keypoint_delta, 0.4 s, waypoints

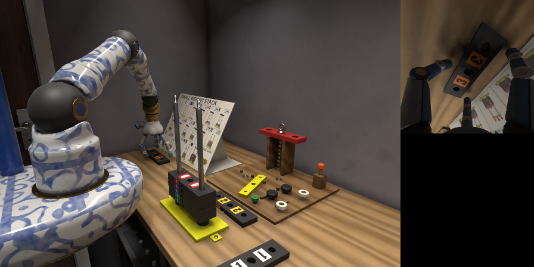R -218 400 1101, 0 100 0, 85 0 53, 123, tips 0 -41 148, 73 42 146, -72 42 146. Base. Camera 431, -1 28 96, 100 3 0

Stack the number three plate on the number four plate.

R500518500504499502496500498t500506497i500500500m500500500 B500500500
